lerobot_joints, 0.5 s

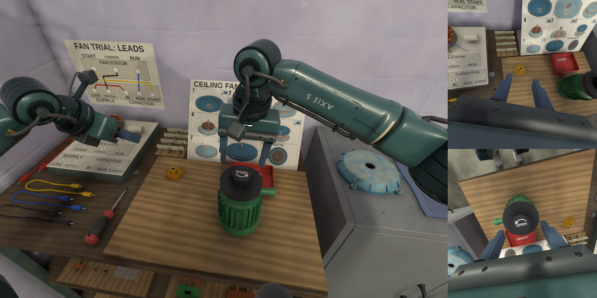R joints 83 5 -72 80 -99 102 70, 465 47 255, 1 6 -100, -6 100 6, 75. L joints 19 64 -5 120 -115 75 14, 488 338 259, 63 -19 -75, -29 -96 0, 42. Torso joints 460. Base. Head 12 40. Camera 113 17 577, 75 15 -64, 20 -98 0
{"right_j1.pos": 83.5, "right_j2.pos": 5.1, "right_j3.pos": -72.5, "right_j4.pos": 80.5, "right_j5.pos": -99.2, "right_j6.pos": 102.0, "right_j7.pos": 69.5, "right_grip.pos": 68, "left_j1.pos": 19.3, "left_j2.pos": 64.2, "left_j3.pos": -5.2, "left_j4.pos": 119.9, "left_j5.pos": -115.1, "left_j6.pos": 74.8, "left_j7.pos": 14.3, "left_grip.pos": 38, "t1.pos": 459.8, "forward.pos": 0.0, "left.pos": 0.0, "turn_left.pos": 0.0, "pan.pos": 11.6, "tilt.pos": 40.0}

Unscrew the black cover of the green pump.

{"right_j1.pos": 85.3, "right_j2.pos": 2.8, "right_j3.pos": -75.6, "right_j4.pos": 76.3, "right_j5.pos": -97.7, "right_j6.pos": 102.5, "right_j7.pos": 71.4, "right_grip.pos": 68, "left_j1.pos": 19.1, "left_j2.pos": 64.2, "left_j3.pos": -5.0, "left_j4.pos": 119.9, "left_j5.pos": -115.0, "left_j6.pos": 74.6, "left_j7.pos": 14.2, "left_grip.pos": 38, "t1.pos": 460.6, "forward.pos": -0.2, "left.pos": -0.1, "turn_left.pos": 0.0, "pan.pos": 11.6, "tilt.pos": 40.0}
